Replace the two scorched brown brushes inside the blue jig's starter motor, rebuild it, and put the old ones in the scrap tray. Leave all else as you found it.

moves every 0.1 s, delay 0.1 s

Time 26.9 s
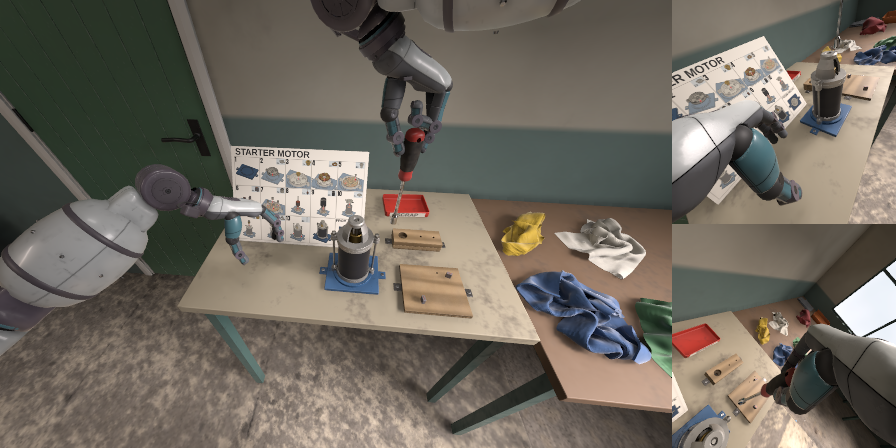C544 R531550361506599486599496513012t521536653i523581654m509555579e595478305 L449619361523595480434500425084t522494653i534390655m509390654e351599268

R484507498500541500500e453478500
R488506498500534500500e475495504
R494509498499524501500e491507507
R497507499499516501500
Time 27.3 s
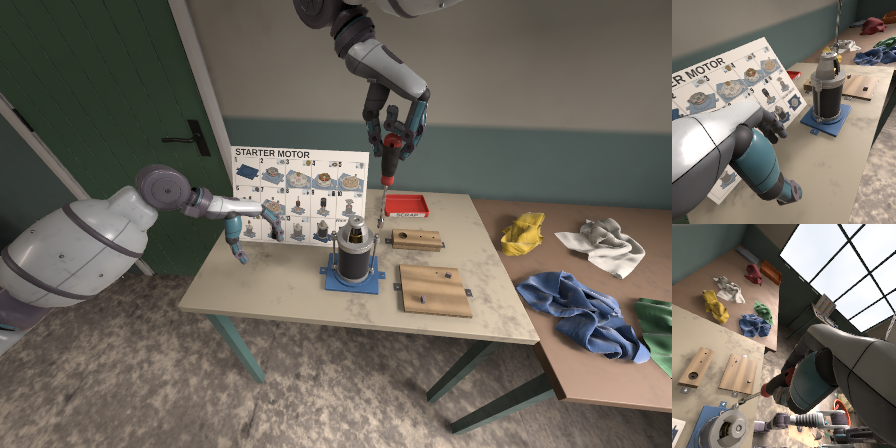C544 R522553360498599484588494452012t521536653i523581654m509555579e574469306 L449619361524595480434500425084t522494653i534390655m509390654e351599268

hold
R499500499500502500500
R499499499500500500500
hold
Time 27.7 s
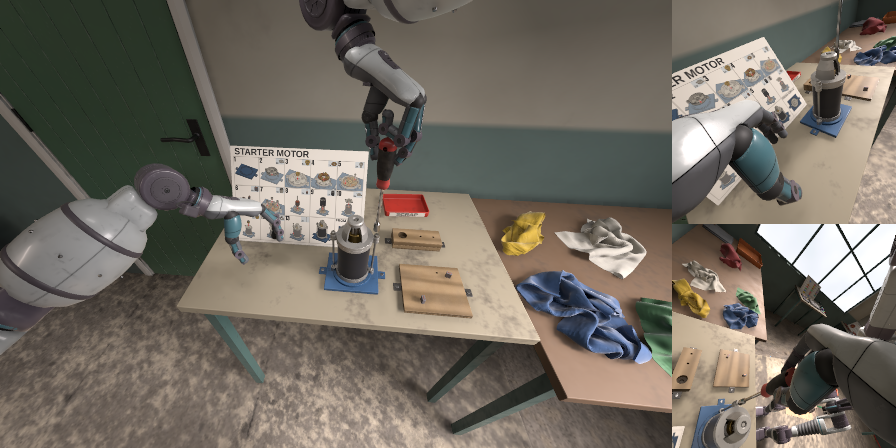C544 R522554359495599484583495444012t521536653i523581654m509555579e573469306 L449619361524595480434500425084t522494653i534390655m509390654e350598267

hold
hold
hold
R504506502499500501500
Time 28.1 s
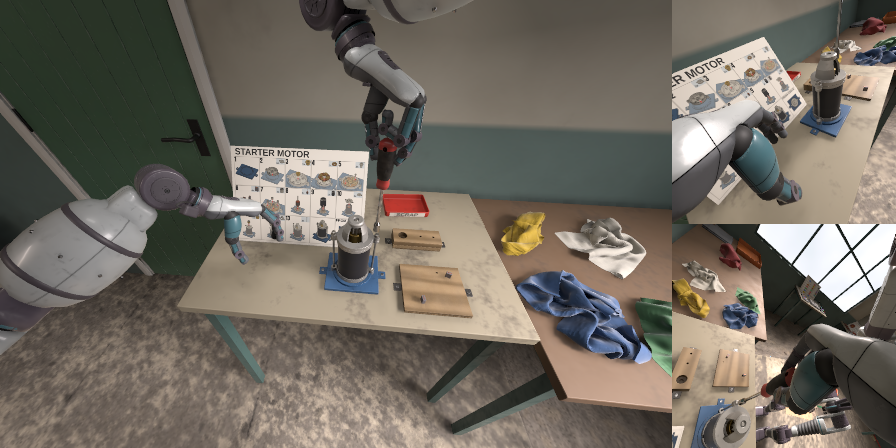C544 R521554359495599484583494444012t521536653i523581654m509555579e573469307 L449619361524595480434500425084t522494653i534390655m509390654e350598267

R508511504
R507513504
R503508502
R500506500
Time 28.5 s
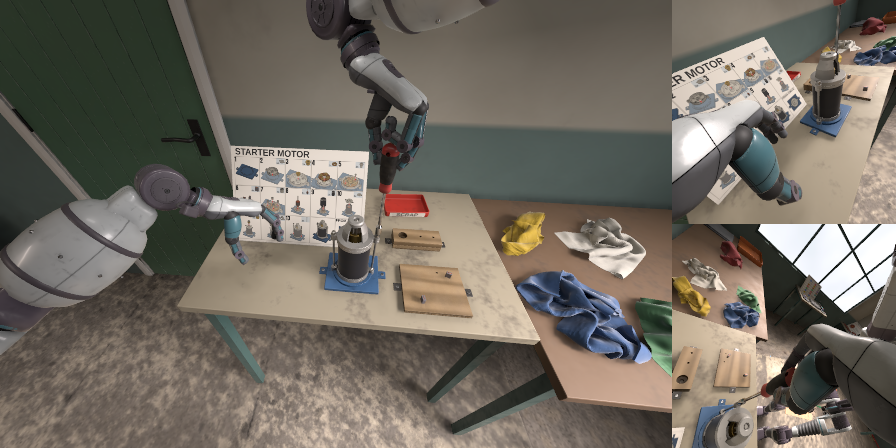C544 R523558360494598483583495444012t521536653i523581654m509555579e575472308 L449619361524595480434500425084t522494653i534390655m509390654e350598267

R500505499
hold
hold
R500505501
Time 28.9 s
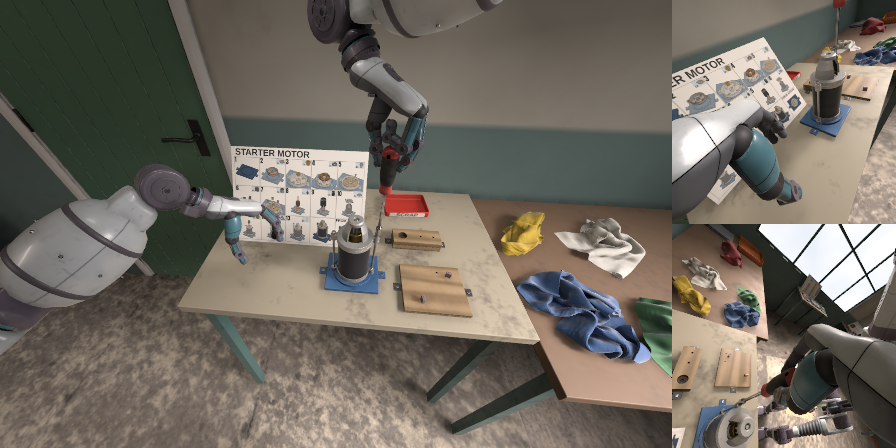C544 R524558361495598483583495444011t521537652i523581654m509555579e576472309 L449619361524595480434500425084t522494653i534390655m509390654e350599268

hold
hold
R498499500t507541483
R497494501
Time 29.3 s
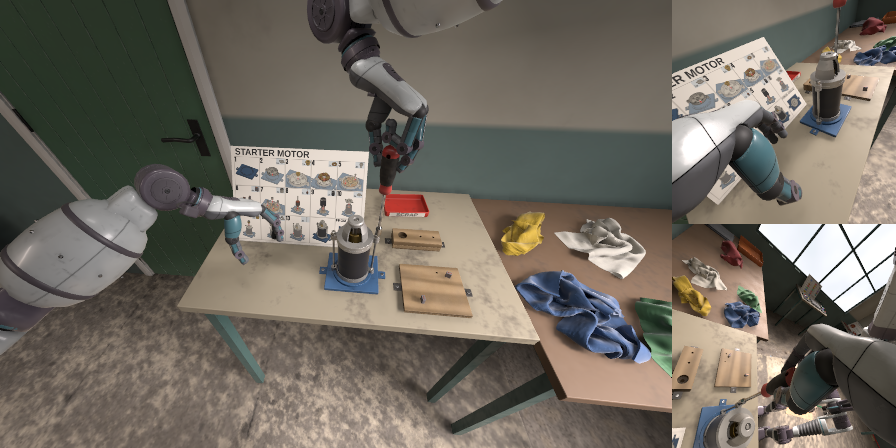C544 R523558361494598483583495444011t521536653i523581654m509555579e575472308 L449619361524595480434500425084t522494653i534390655m509390654e350599268

R497494501
hold
R500499499
hold
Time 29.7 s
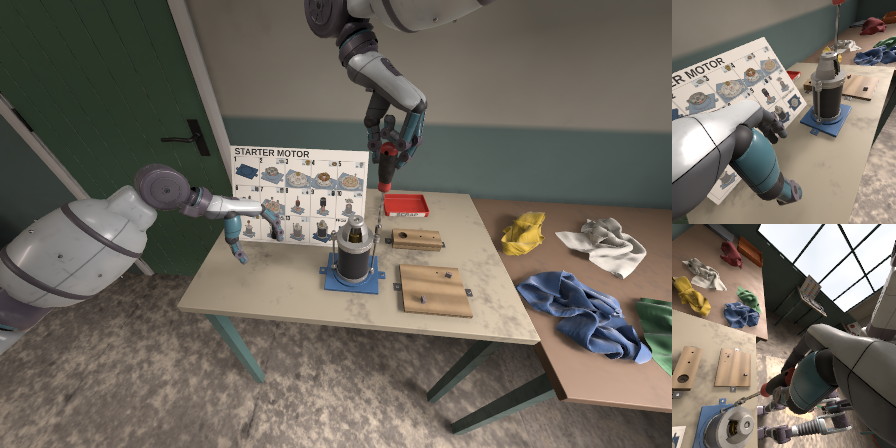C544 R523557361495598483583495444012t522536653i523581654m509555579e575472308 L449619361524595480434500425084t522494653i534390655m509390654e350598267

hold
hold
R500502499500500501500
R500505498
R501508498501500501500
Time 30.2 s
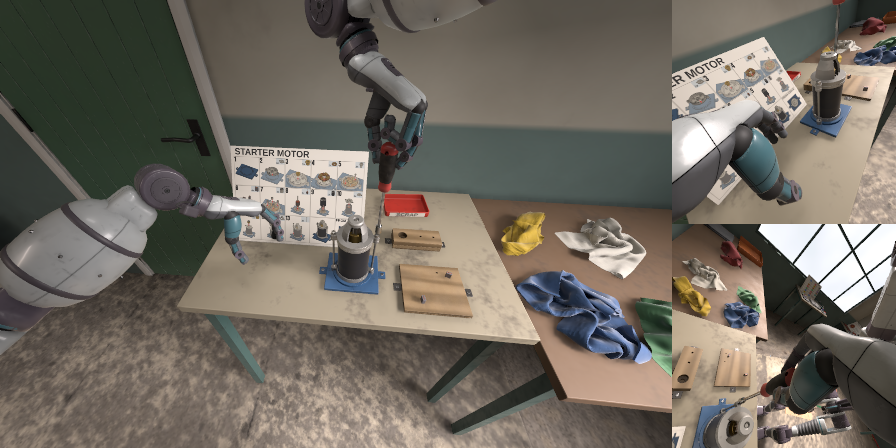C544 R523557360494598483583495444012t522536653i523581654m509555579e575472308 L449619361524595480434500425084t522494653i534390655m509390654e350598267

R501509499501496500500
R500507501500477500500e499497498
R498507501499455500500e501493495
R497507501499442500500e510490490
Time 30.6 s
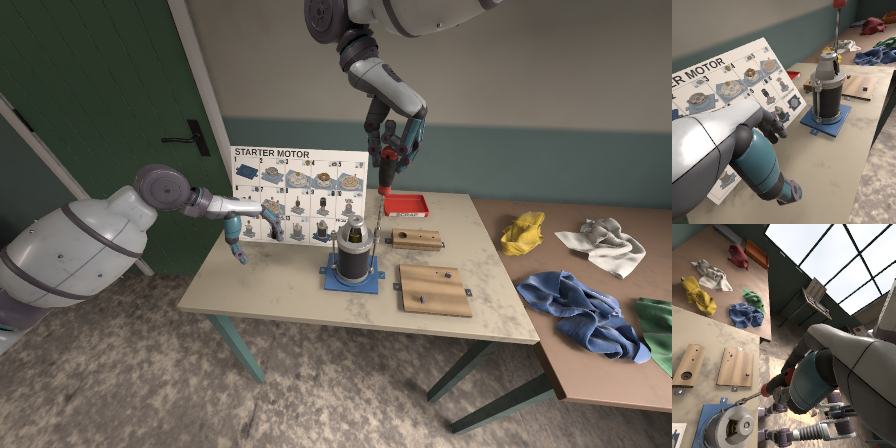C544 R523559361497598483592496462011t522536653i523581654m509555579e576470307 L449619361524595480434500425084t522494653i534390655m509390654e350599268

R498507501500438500500t505541482e519490487
R500507501500438500500e529492484
R501507500500438500500e539495481
R500507500500438500500e548500478
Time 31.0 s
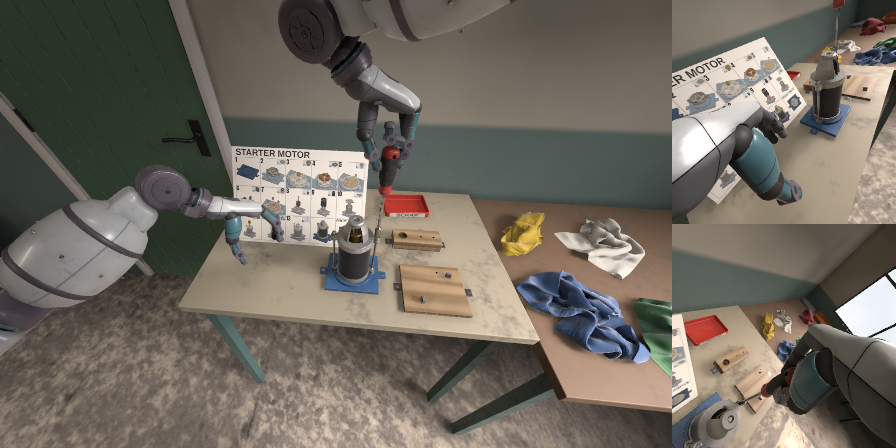C544 R523559361511598485590496544011t521537652i523582654m509555579e587467301 L449619361524595480434501425084t522494653i534390655m509390654e351599268

R500507499500439500500e557507476
R500508499500439501500e564516475
R501508499500439501500e569524473
R502508499500442501500e567532474
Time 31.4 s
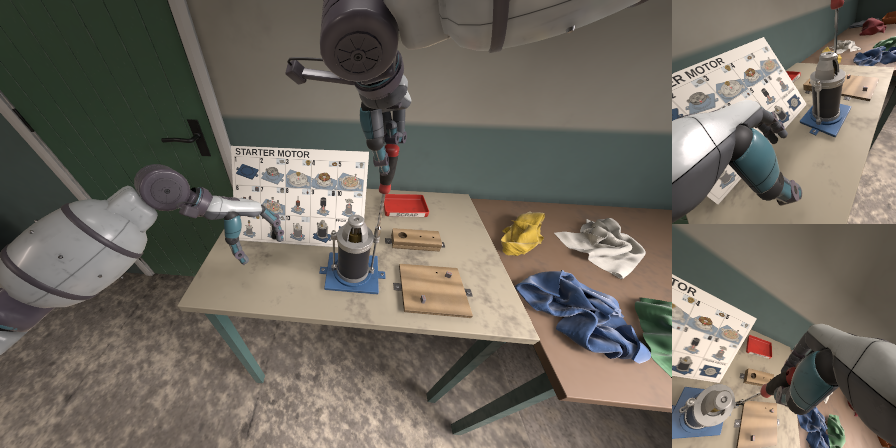C544 R522559361518598499525497597011t521537652i523582654m509555579e610471291 L449619361524595480434501424084t522494653i534390655m509390654e351599268

R502509499500446501500e561536475
R502509500500452501500e550535479
R502509500500458501500e539531483
R501509500500462501500e531529488
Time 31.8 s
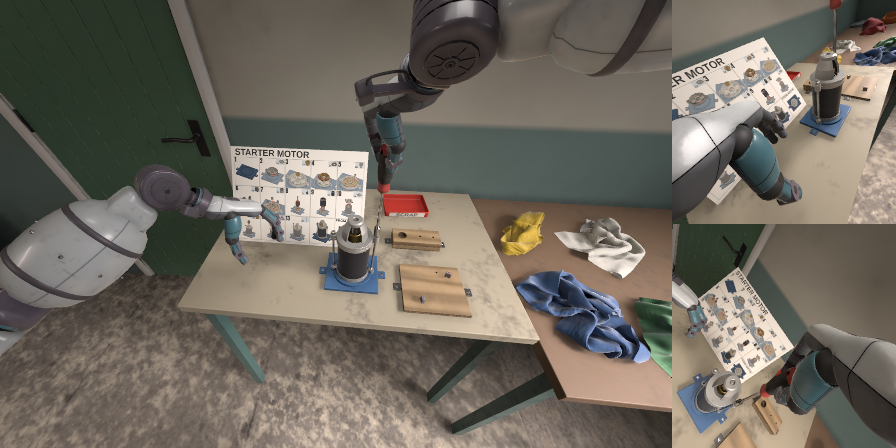C544 R522558361516598510462496592011t521537652i523582654m509555579e626480283 L449619361524595480434500424084t522494653i534390655m509390654e350599268

R501510500499463501500e525530493
R502510501499464501500e523541500
R503510502499466501500e520548506
R503511502499466501500e513545510
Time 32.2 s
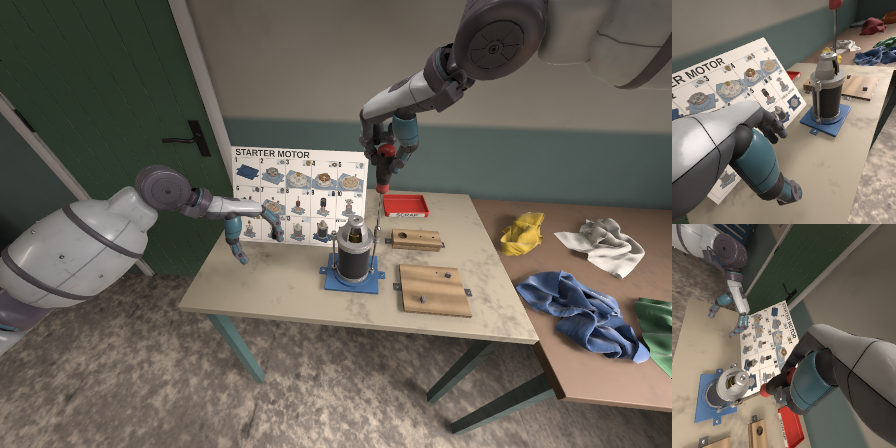C543 R522558361508598517421496561011t521537652i523582654m509555579e636491280 L449619361524595480434501425084t522494653i534390655m509390654e350599268

R502511501499465500500e507538512
R502511501499464500500e501536516
R501511501499463500500e496535520
R501512502498460500500e489531525
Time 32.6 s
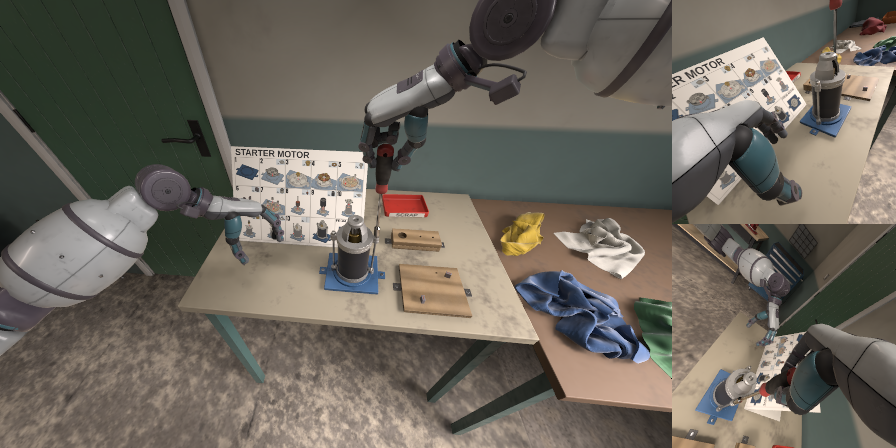C544 R522558361499598519402496518011t521537652i523582654m509555579e640507284 L449619361523595480434500425084t522494653i534390655m509390654e350599268

R502512502498455499500e481529531
R502512502499453499500e474525535
R501512502499467500500e479517526
R499507502499485500500
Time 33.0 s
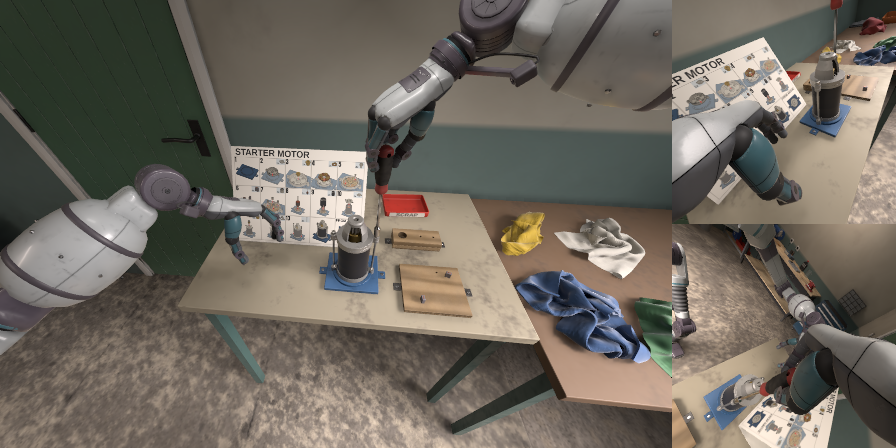C544 R522559360489598515409496459011t522537652i523582654m509555579e634517295 L449619361523595480434500425084t522494653i534390655m509390654e350599268

hold
hold
R501498501
R500491502
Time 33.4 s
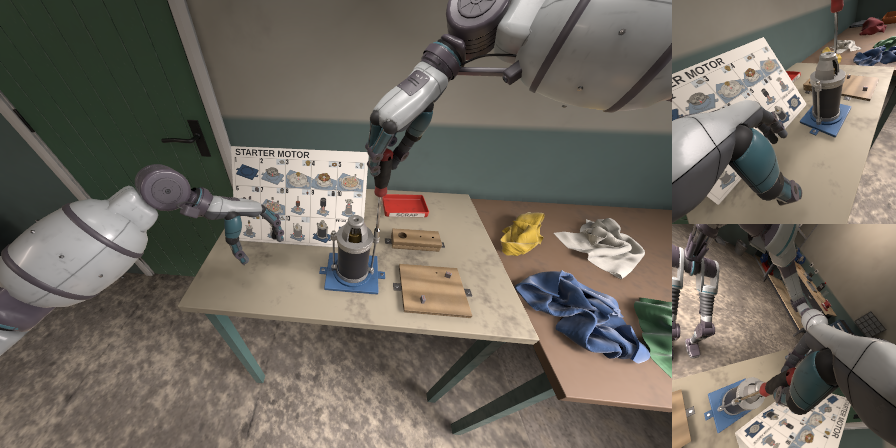C543 R522559361487598513415495448011t522537652i523582654m509555579e631519298 L449619361524595480434500425084t522494653i534390655m509390654e350599268

R500490502
hold
R500498499
hold
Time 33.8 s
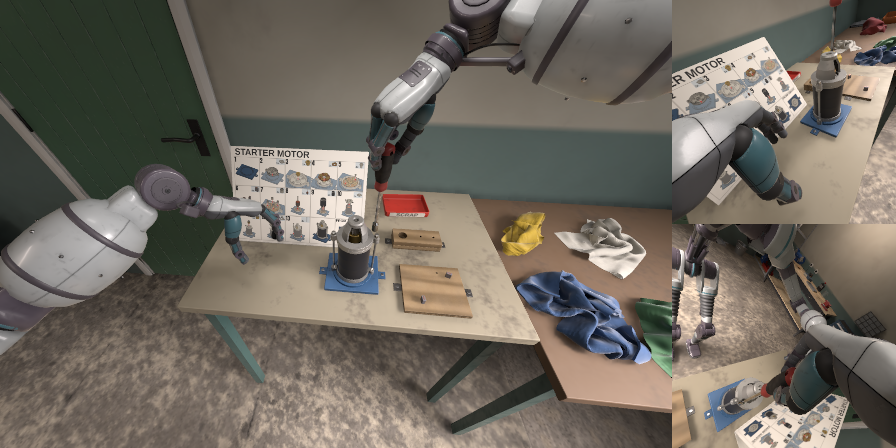C544 R522557360487598513415496448011t522537652i523582654m509555579e631518297 L449619361524595480434500425084t522494653i534390655m509390654e350599267

hold
hold
hold
hold
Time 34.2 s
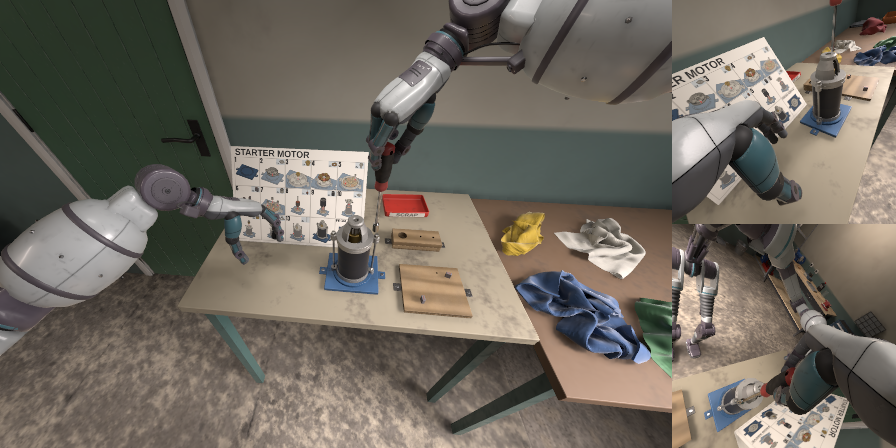C544 R522556361487598513415496448011t522537652i523582654m509555579e631518298 L449619361524595480434500425084t522494653i534390655m509390654e350599267

R502496497500521500500e516489482
R504491495500541500500e528480465
R505490494501548501500e529473459
R502493496501543501500
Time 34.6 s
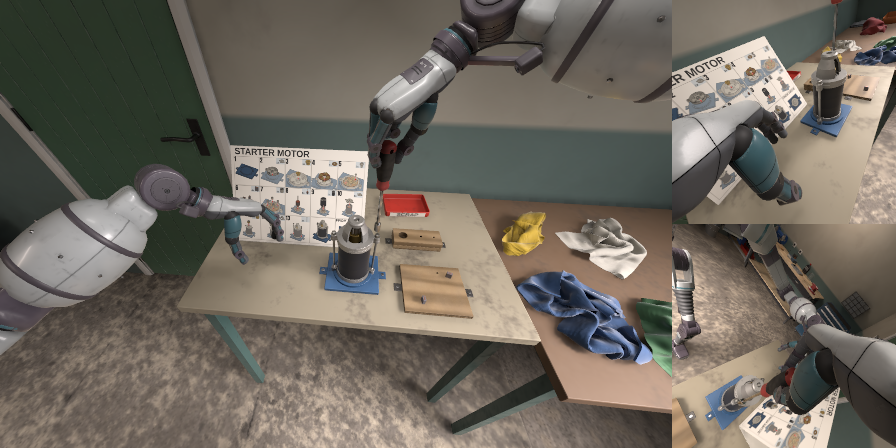C544 R523555360492599515404496472011t522537652i523582654m509555579e636513291 L449619361524595480434500425084t522494653i533390655m509390654e350598267

R499500500501540501500
R498501503501538501500e504469479
R499501503501536500500
R500499501501535500500
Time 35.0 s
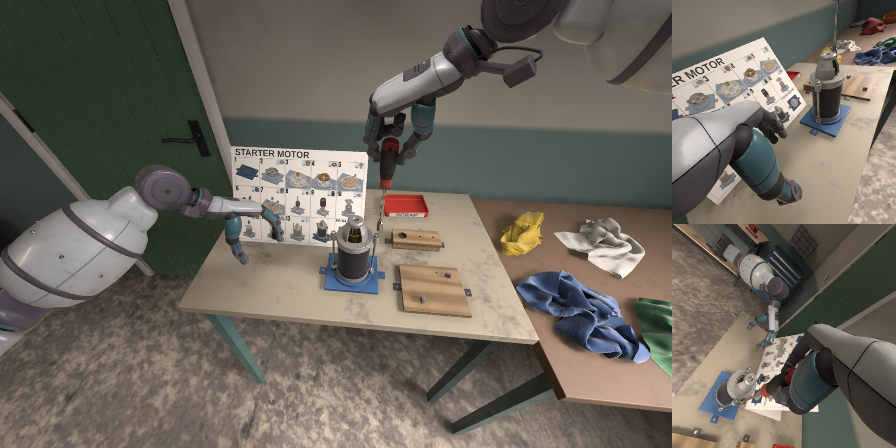C544 R523555360502599517406496535011t522537652i523582654m509555579e640498279 L449619361524595480434500425084t522494653i533390655m509390654e350599267

R500499499502535500500
R499499500502536500500e489484503
R499500501501537500500e490503515
R499502503501538500500e488517526
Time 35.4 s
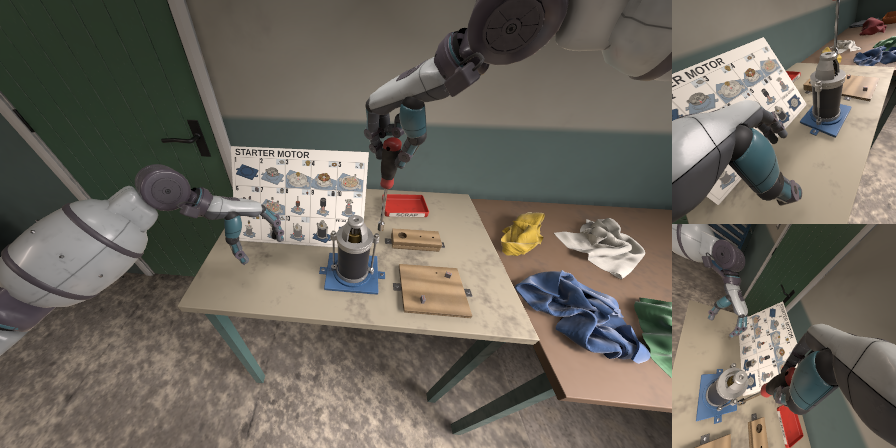C544 R524554360509598515430496571011t522537652i523582654m509555579e637491279 L449619361524595480434500425084t522494653i534390655m509390654e350599268

R500500504501541499500e479506529
R499501502501546499500e464487531
R498499501501552499500
R498499500501557498500e442469533
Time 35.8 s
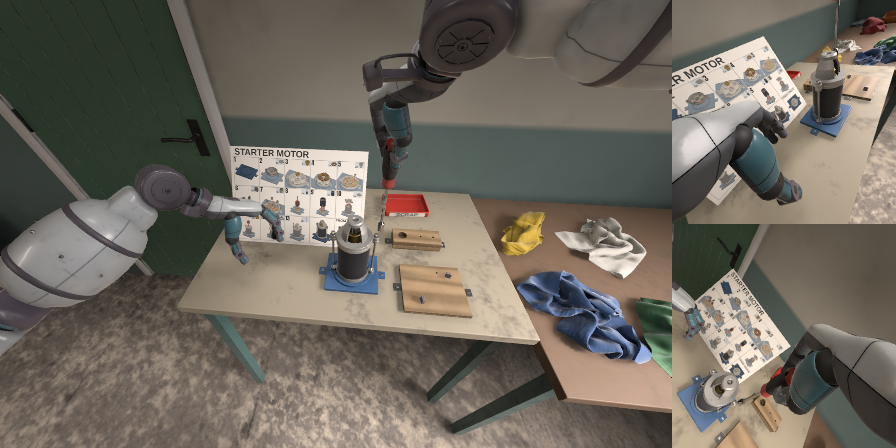C544 R524555360515599506489496599011t522537652i523582654m509555579e624490292 L449619361523595480434500425084t522494653i534390655m509390654e350598267

R499501501501560498500e436473534
R499501502500561498500e432471529
R500501502500561498500e431466520
R501500501500561497500e432465513
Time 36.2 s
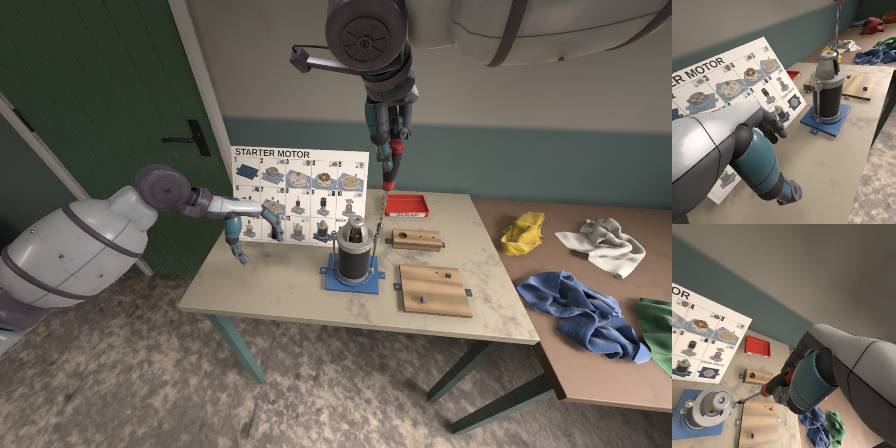C544 R524556360514599491566497575011t522537652i523582654m509555579e600479303 L449619361523595480434500425084t522494653i534390655m509390654e350599267

R500499500500561497500e436468507
R500499500500562498500e448482508
R500500500500562499500
R501501501500561499500e481509513
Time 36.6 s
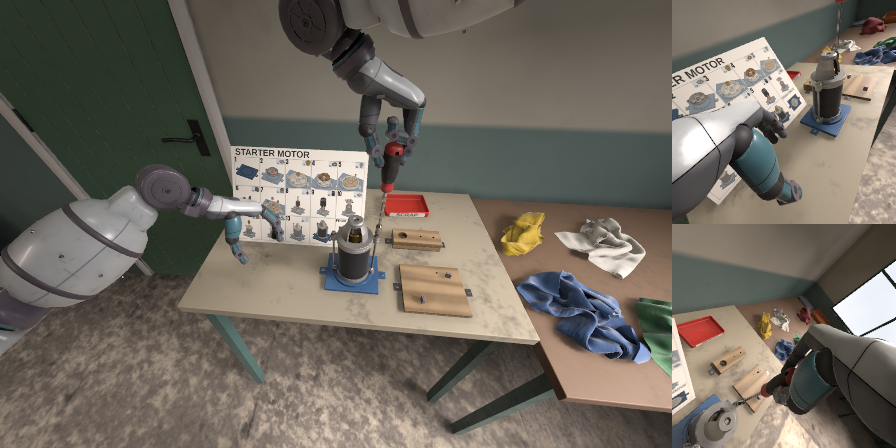C544 R524556360505598484599496510011t522537652i523582654m509555579e583471305 L449619361523595480434500425084t522494653i533390655m509390654e351599268

R501501501499552499500
R501500501499530500500
R500500499499511500500
hold
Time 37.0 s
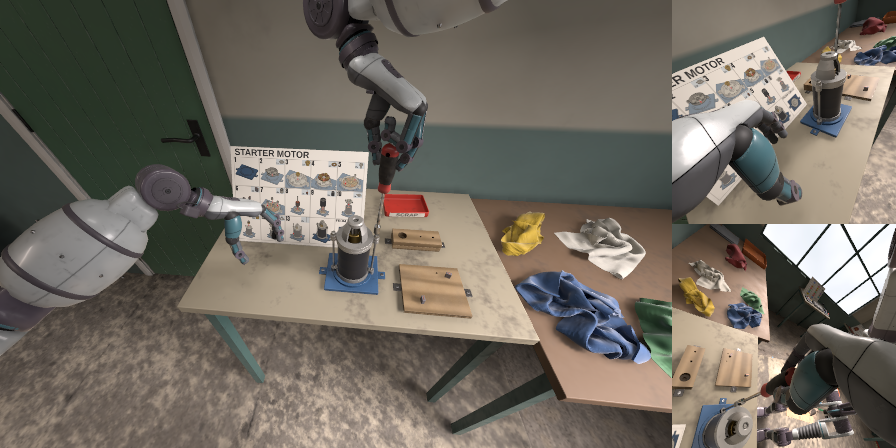C544 R523557360494598483583496444011t522537652i523582654m509555579e578475309 L449619361523595480434500425084t522494653i533390655m509390654e350599267

R499499499
hold
hold
hold
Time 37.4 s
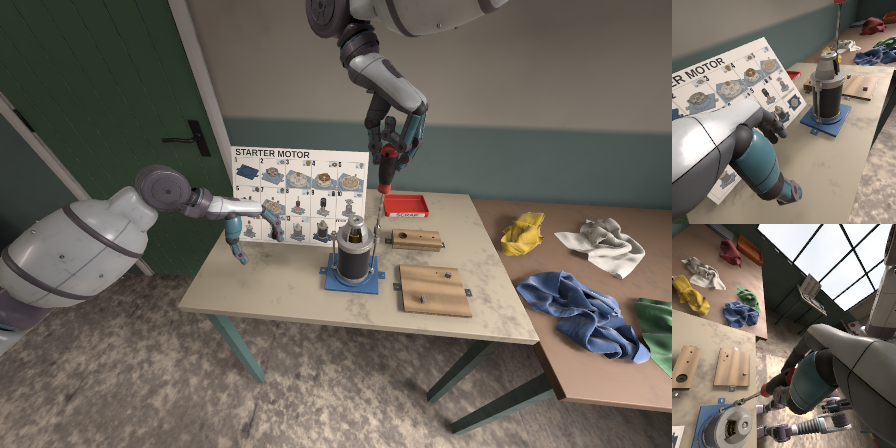C544 R523557360494598483582495444011t522537652i523582654m509555579e578475309 L449619361524595480434500425084t522494653i533390655m509390654e350599267

hold
R500502501499500500500
R499505502
R500509502
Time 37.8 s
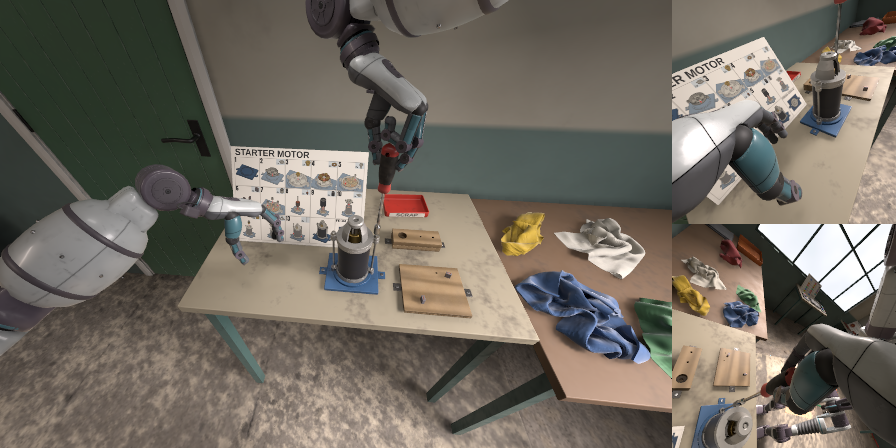C544 R523557360494598483582495444011t522537652i523582654m509555579e578475309 L449619361524595480434500425084t522494653i533390655m509390654e350599268

R500509501500496499500
R500507500500476500500e497496498
R499506500500454500500e501492494
R499506500500441500500e510490490
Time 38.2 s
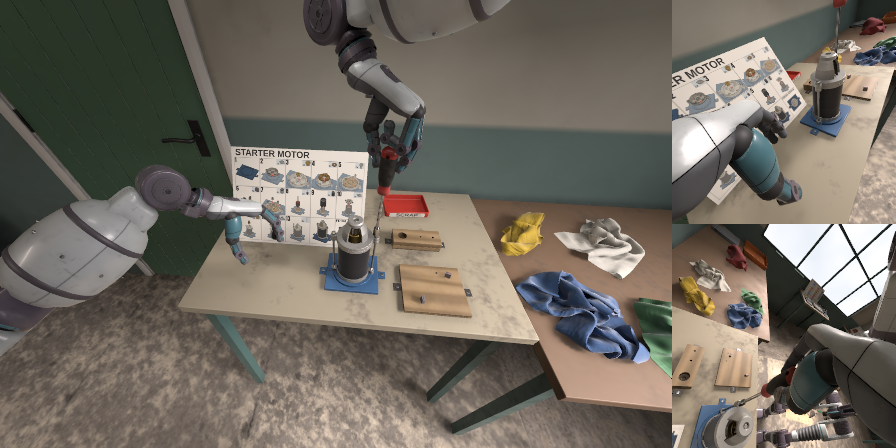C544 R523559361498598481592495462011t521537652i523582654m509555579e577474309 L449619361524595480434500425084t522494653i533390655m509390654e350599268

R499505499500439499500e519489486
R500505499500438499500e529490483
R501505499500438500500e539493479
R502504498500438500500e550498476
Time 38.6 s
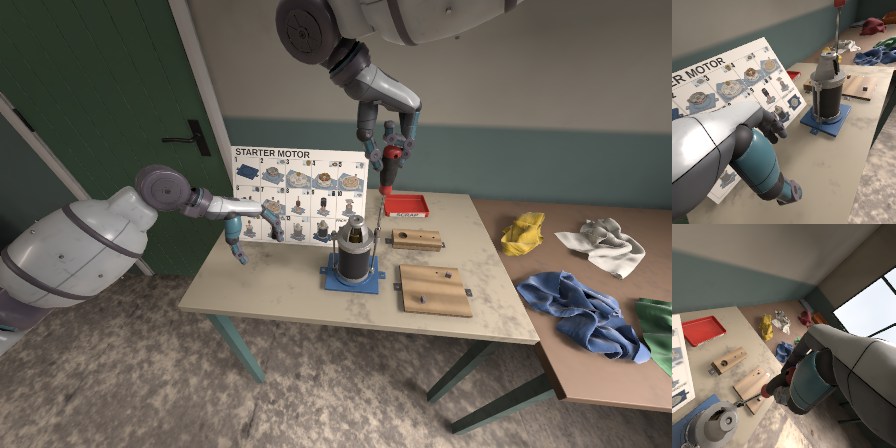C544 R523559361511598485594495534011t521537652i523582655m509555579e584471305 L449619361524595480434500425084t522494653i533390655m509390654e351599268

R502504498500439500500e559506474
R501504498500439500500e566515472
R502504498500439501500e570523468
R502503497501442501500e569531468
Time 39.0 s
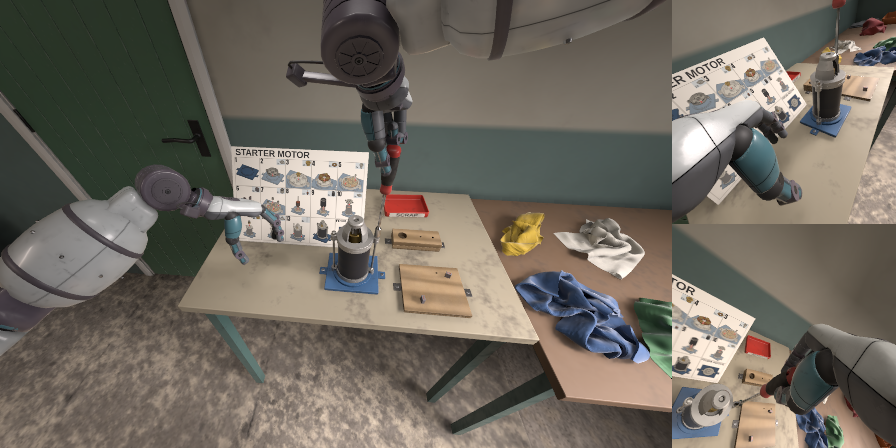C544 R523559361519598498535495593011t521538652i523582655m509555579e605472295 L449619361524595480434501424084t522494653i534390655m509390654e350599268

R503503497501446501500e563535469
R503503498500452501500
R502503499500458501500e540531479
R501503500500462502500
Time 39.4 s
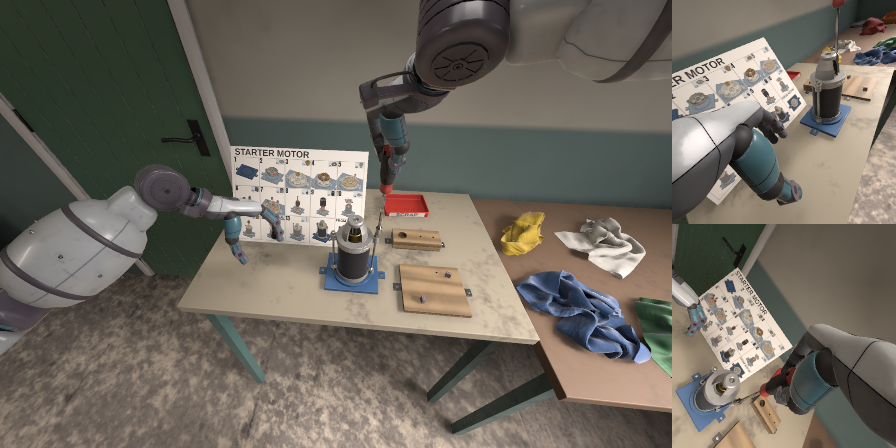C544 R523558360515598513455495589011t521537652i523582655m509555579e632486281 L449619361524595480434500424084t522494653i533390655m509390654e350598268

R501503500500463501500e524525488
R502503500499465501500
R502503499499466501500e518540502
R502503500499467501500
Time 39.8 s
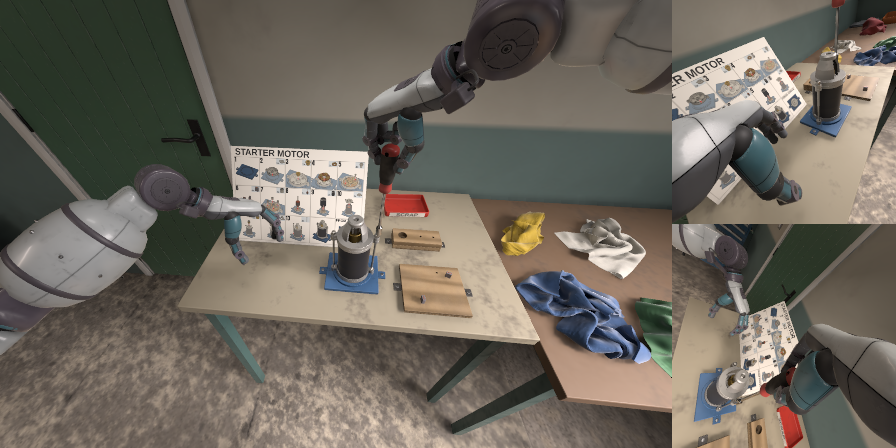C544 R523558359506598518418495557011t522537652i523582655m509555579e640497278 L449619361524595480434500425084t522494653i533390655m509390654e350598268

R503503501499466501500
R502503500499464500500
R501503499499463500500
R500503500499461500500e489527524
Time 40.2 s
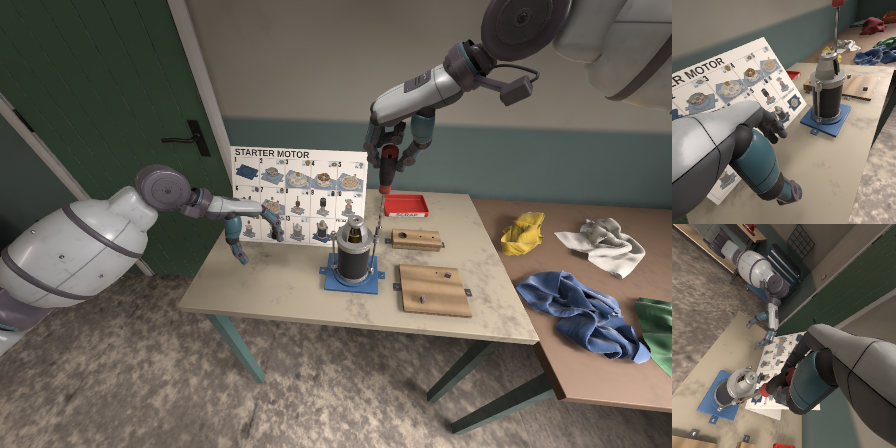C544 R524558359498598519402494518011t522537652i523582655m509555579e642509282 L449619361523595480434500425084t522494653i534390655m509390654e350599268

R501503500499456500500
R501502500499452500500e474520535
R501502500499465500500
R500502501499484499500
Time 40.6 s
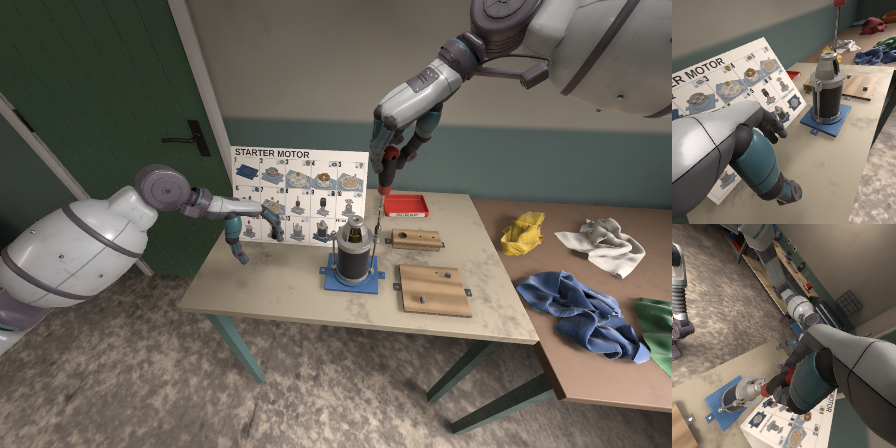C544 R524557358487598515409494460011t522537652i523582655m509555579e636519292 L449619361523595480434500425084t522494653i533390655m509390654e350599268

R500496500499496499500
R500489499499501499500
R500487500500517499500e508486488
R499492501500537499500e521479472
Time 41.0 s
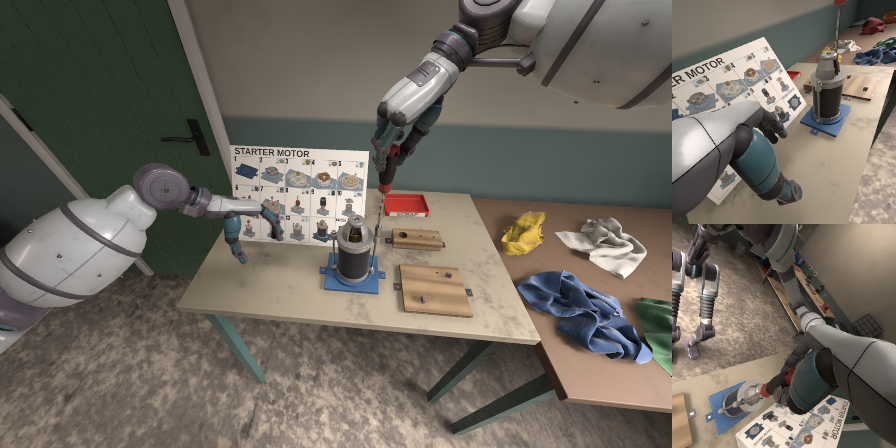C544 R524555358485598512415494448011t522537652i523582655m509555579e633519296 L449618361524595480434500425084t522494653i534390655m509390654e350598267

R499496500501546500500e524475465
R499499498501544501500e518477470
R499500499501540501500
R498498502502538501500e507469477
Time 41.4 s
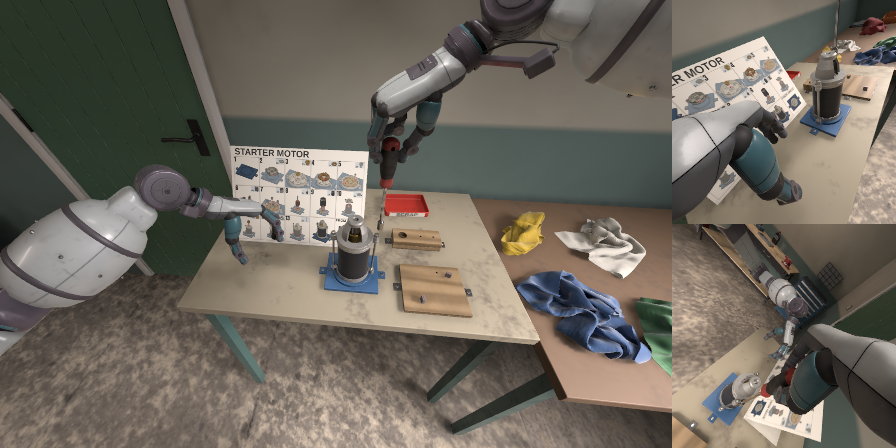C544 R523554359497598517400495507011t522537652i523582655m509555579e641507283 L449619361524595480434500425084t522494653i533390655m509390654e350598268

R498501502502536501500
R498499501502535500500
R499499500501534500500e491467492
R499500500501535500500e490480501
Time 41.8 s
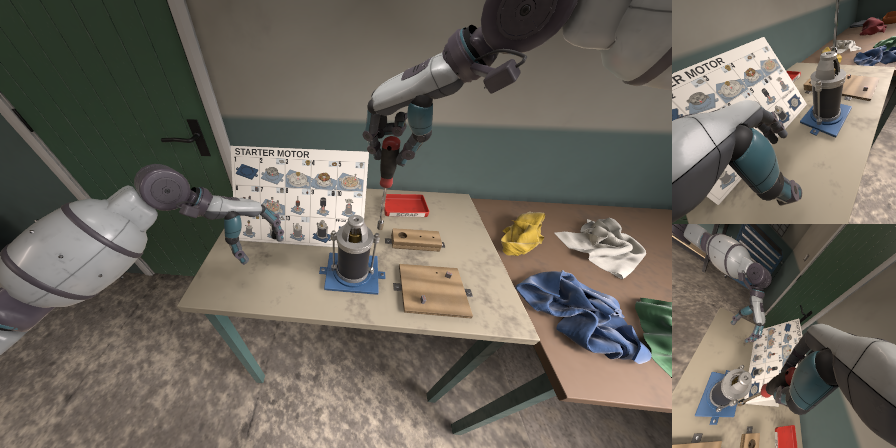C544 R523554360504598518413495549011t522537652i523582655m509555579e641498278 L449619361524595480434500425084t522494653i533390655m509390654e350599267

R499501501501536500500e489500514
R499502502501537500500t504540483i508458481e487508522
R499500503501540500500
R498500502501545499500
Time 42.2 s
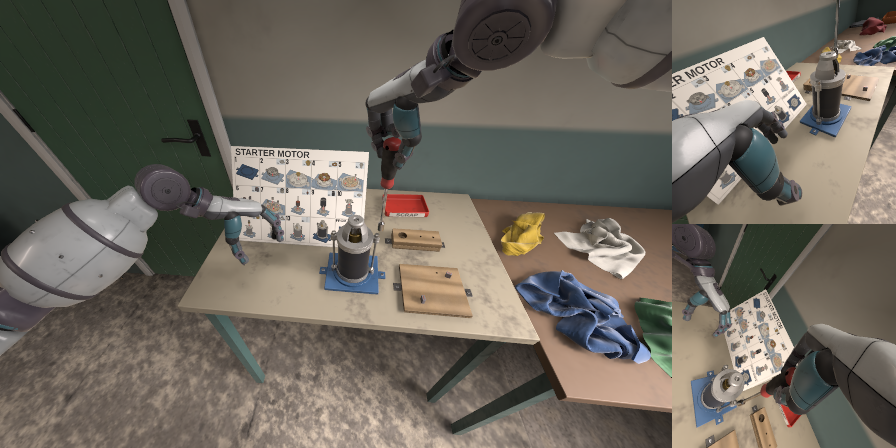C544 R524555360512598513447495585011t522537652i523582655m509555579e636495282 L449619361524595480434500425084t522494653i534390655m509390654e350599268

R497500501501549498500e452470530
R497500502501555498500
R498501503501559498500e435472535
R499500503501561498500e433477533
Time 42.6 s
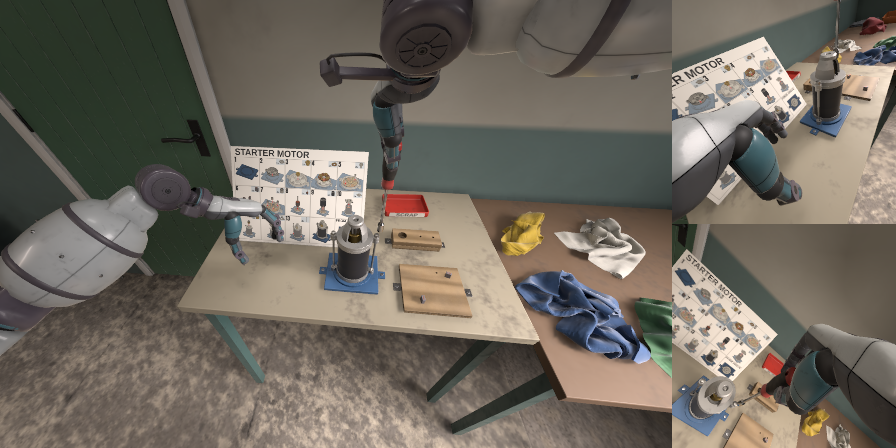C544 R523555360517599502512496599011t521537652i523582655m509555579e620486294 L449619361523595480434500425084t522494653i534390655m509390654e350599268

R500501502500561498500e431471524
R501501501500561498500e430466514
R501499501500561497500e436471510
R501500500500562498500e443480508
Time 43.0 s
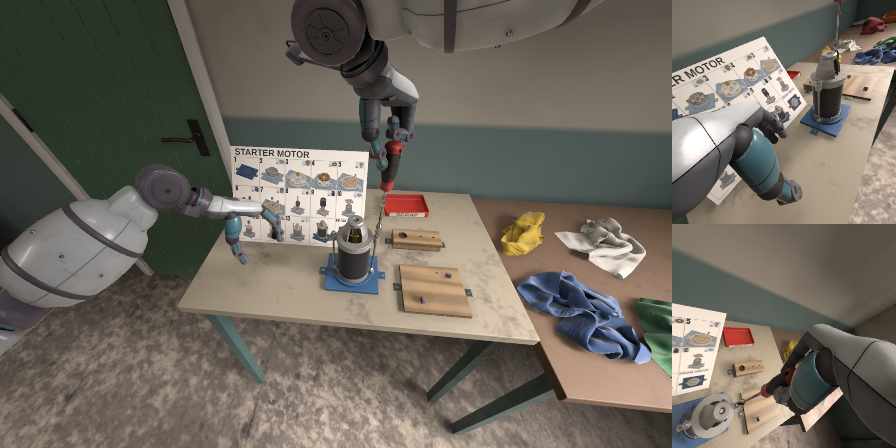C544 R523556360512598487588496547011t521537652i523582655m509555579e588473304 L449619361523595480434500425084t522494653i533390655m509390654e350599267

R501500501500562499500e457491509
R501501502500561499500
R502501501499557499500e487510511
R502501501499537499500
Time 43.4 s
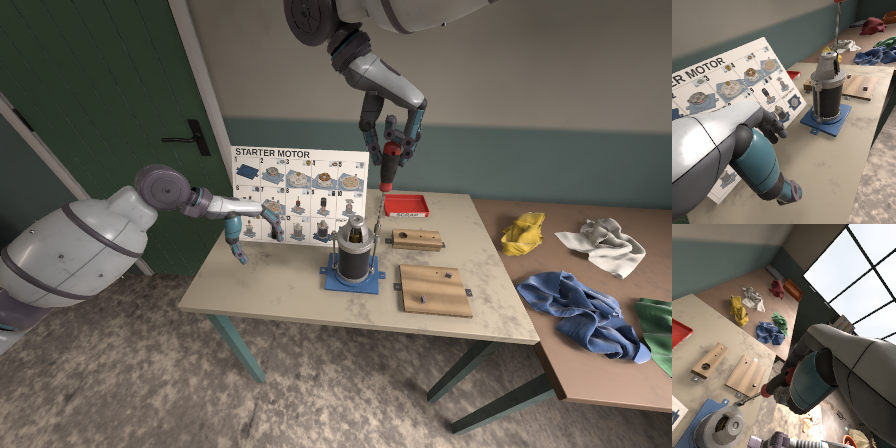C544 R523556360498598482593495464011t521537652i523582655m509555579e576472308 L449619361524595480434500425084t522494653i533390655m509390654e351599267

R501500500499516500500
hold
R499499499499500500500
hold
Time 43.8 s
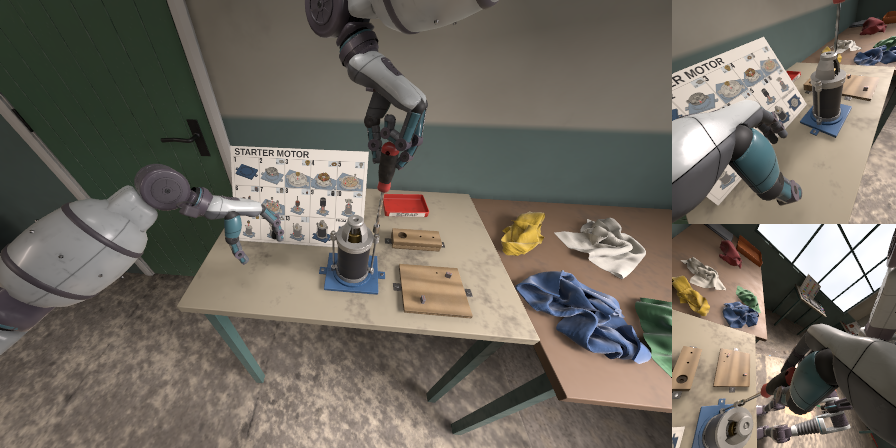C544 R523557361494598482582495443011t521537652i523582655m509555579e576473309 L449619361524595480434500425084t522494653i534390655m509390654e350599268

hold
R501500500
hold
hold
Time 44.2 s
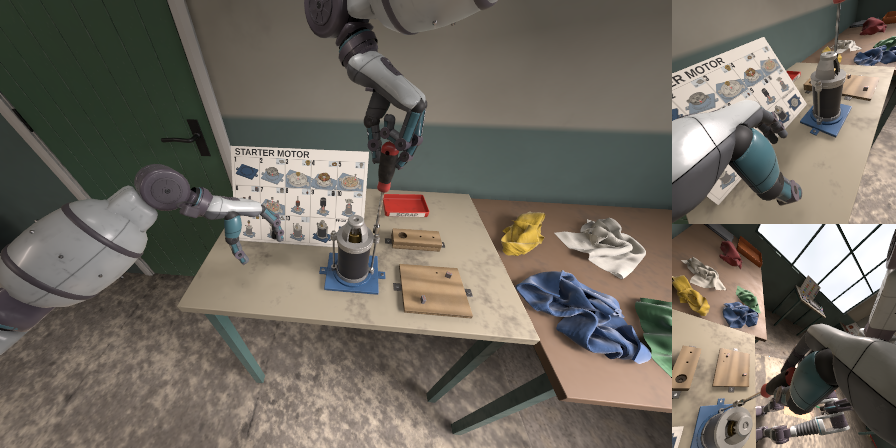C544 R523557360494598482583494444011t521537652i523582655m509555579e576473309 L449619361524595480434500425084t522494653i533390655m509390654e350599267

hold
R500503500
R500506501500500499500
R500509501
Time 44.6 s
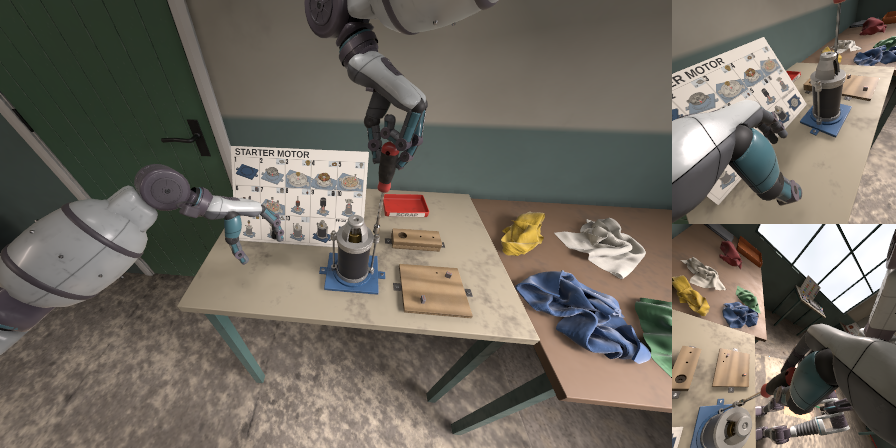C544 R523557360495598482583494444011t521537652i523582655m509555579e576474309 L449619361524595480434500425084t522494653i534390655m509390654e350599267

R500508501500496499500
R500506500500476500500
R499506499499454500500e503492494
R498505499499442500500e509488489
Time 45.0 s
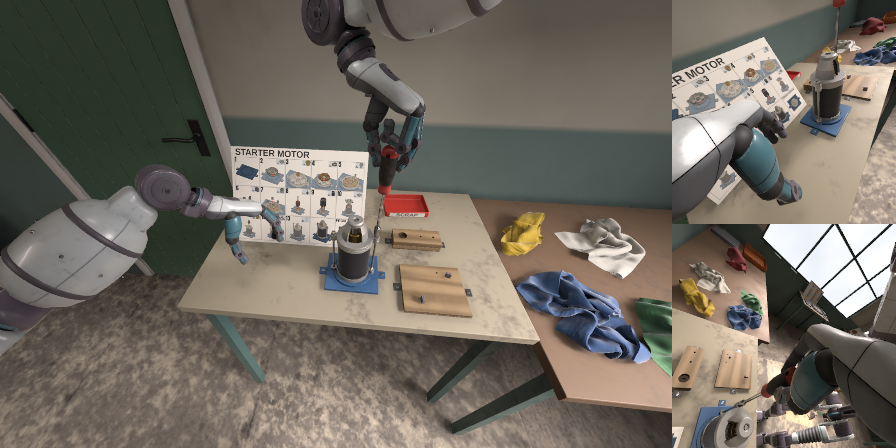C544 R523558361499598481592494462011t520537652i523582655m509555579e576473309 L449619361524595480434500425084t522494653i533390655m509390654e350599268

R498505499500439500500e519487485
R500505498500438500500e531489481
R501504498500438500500e541492478
R501504498500438500500e551498476
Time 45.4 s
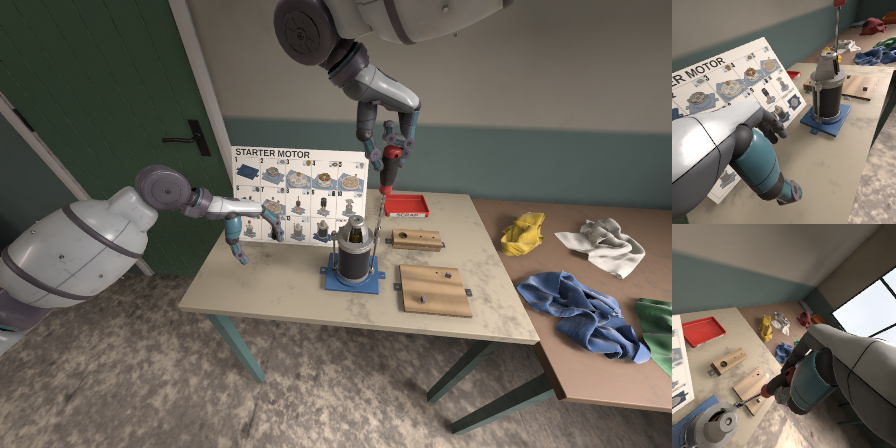C544 R523558361512598485594493535011t520538652i523582655m509555579e583469304 L449619361524595480434501425084t522494653i533390655m509390654e351599268

R501504498500439501500t508540483e560505473
R501503497500439501500e568514470
R502503497500439501500e573524468
R502503497501442501500
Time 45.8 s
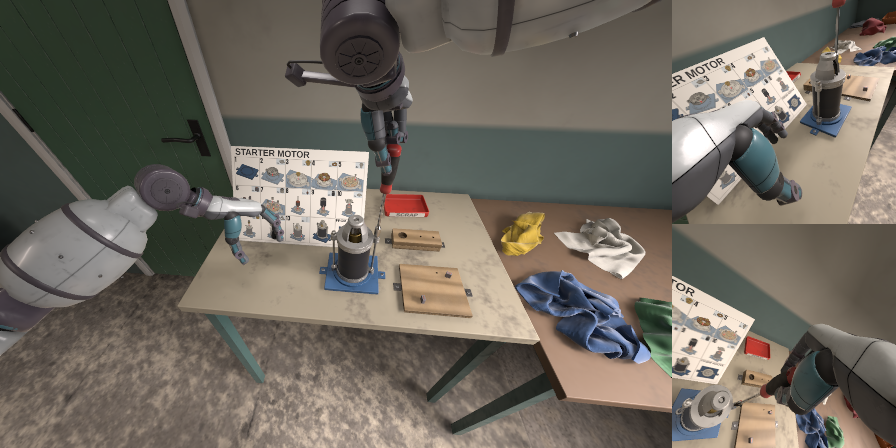C544 R523558360519598499535494593011t520538652i524582655m509555579e604469293 L449619361524595480434501424084t522494653i534390655m509390654e350599268

R503503497501446501500e564535470
R503503498500452501500
R502503498500458501500e540530478
R501503499500463501500
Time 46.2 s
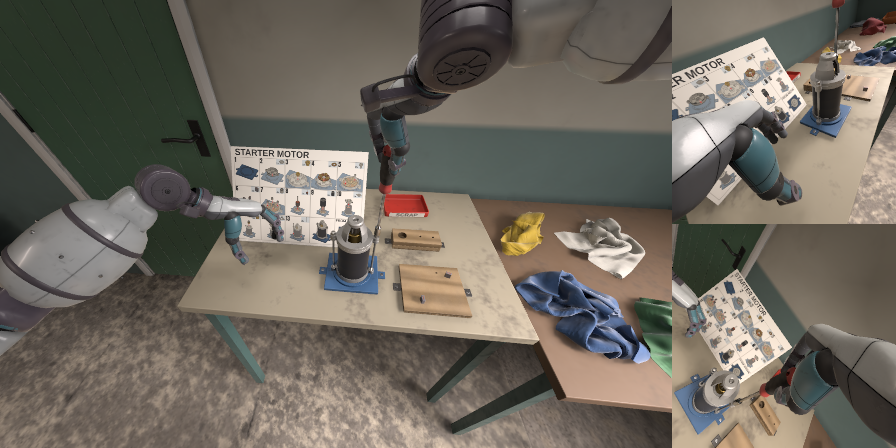C544 R523558360515598513461494592011t521537652i524582655m509555579e628482282 L449619361524595480434501424084t522494653i533390655m509390654e350599268

R501503499499465501500
R502503500499466501500e522534496
R503503501499466501500e519542503
R503503501499466501500
